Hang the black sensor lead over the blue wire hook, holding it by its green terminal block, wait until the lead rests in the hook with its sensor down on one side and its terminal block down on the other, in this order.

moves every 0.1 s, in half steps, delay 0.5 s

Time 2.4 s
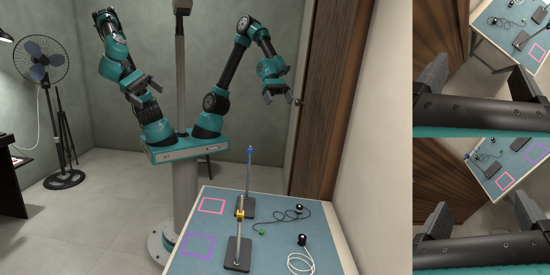C521 R451544482580549465443541429094 L580556529522564427405498469094

hold
R508502490498502499500
R521504474494504500496
R536506452487506499500
R549510435483510500500
R557518424482512502500
R561522419483514504495
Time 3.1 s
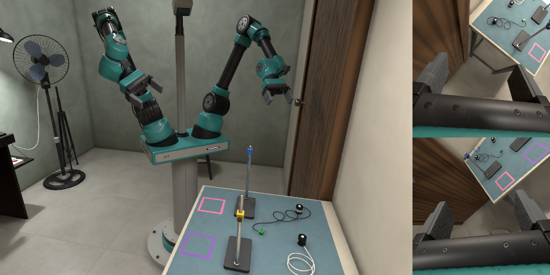C521 R452544481580549464443541429094 L580556529522564427405498469094

R561526419483516506500
R560530422484518509497
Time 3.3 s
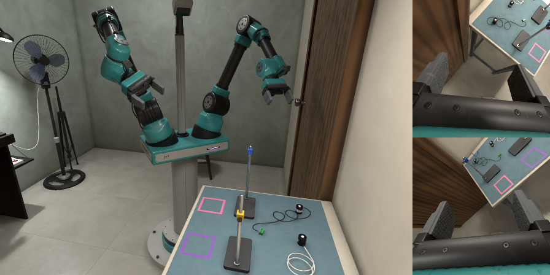C521 R456545476579547461442538428090 L580556529523564427405498469094

R559536424487520512500
R561540425489520517497
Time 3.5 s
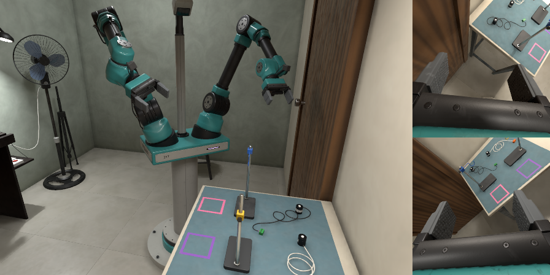C521 R462547468577545454438533429090 L580556529523564427405498469094

R560544427490520520500
R562548429493520523496
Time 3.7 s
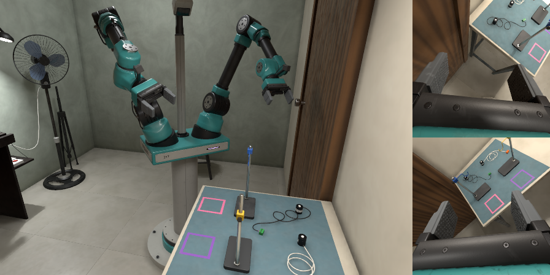C521 R468550459573544447433527430085 L580556529523564427405498469094

R556548438498518523500
R551546451500514522500
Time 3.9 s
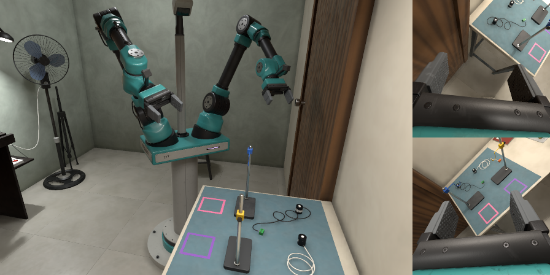C521 R475554451567544440428520434082 L580556529523564427405498469094

R544542457502512522497
R551548457505512526500
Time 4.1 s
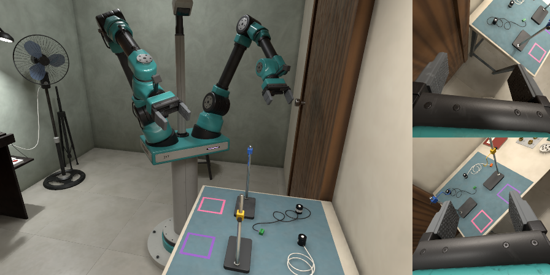C521 R481559443559547434422512439079 L580556529523564427405498469094

R558558456508514529497
R565562459509512531500
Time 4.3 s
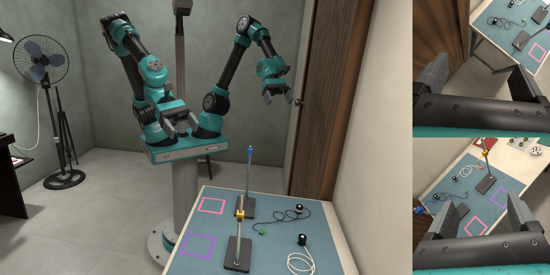C521 R488564436550550430417505444075 L580556529523564427405498469094

R568560464514510531496
R568556468516508530500
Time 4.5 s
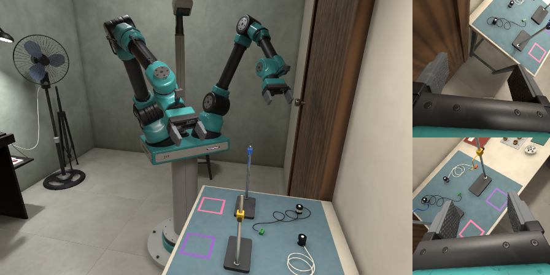C521 R493569431543555428415498448072 L580556529523564427405498469094

R571552472519506529496
R577546472523504524500
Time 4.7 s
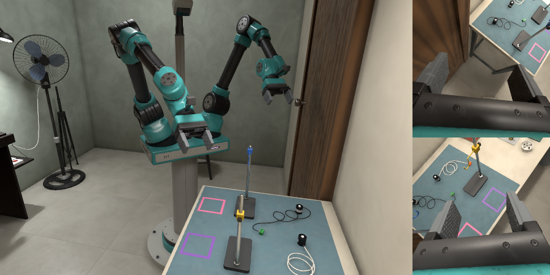C521 R499575427533561428413490452069 L580556529523564427405498469094

R584538470526502521496
R587530474528496517500
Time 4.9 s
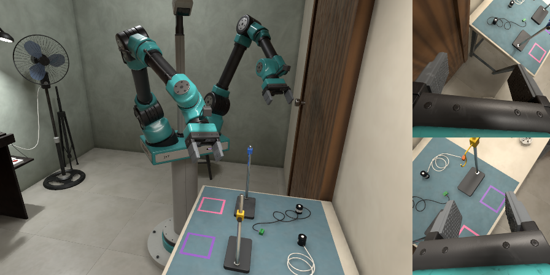C521 R506582423522568430413482455065 L580556529523564427405498469094

R589520481528492511497
R585522492528486504500
